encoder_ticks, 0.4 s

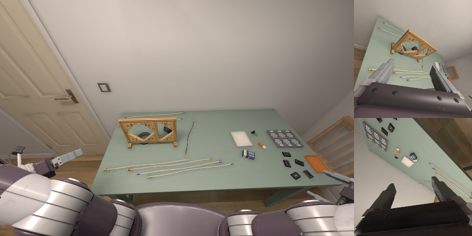R joints 88 33 -6 113 -125 -65 -1, 240 -545 332, 74 15 -66, -60 60 -53, 94. L joints 84 23 13 107 -121 -80 -108, 281 470 368, 81 -39 -44, -11 -83 55, 94. Torso joints 784. Base. Head 4 44. Camera 23 2 864, 72 5 -69, 7 -100 0
3047,2420,1982,3339,629,1311,2039,94,3001,2310,2200,3263,673,1132,823,94,784,0,0,2048,2092,2546

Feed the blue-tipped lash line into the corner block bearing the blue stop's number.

3049,2417,1982,3342,629,1311,2037,94,3003,2312,2199,3261,672,1131,824,94,784,50,-45,2102,2092,2546
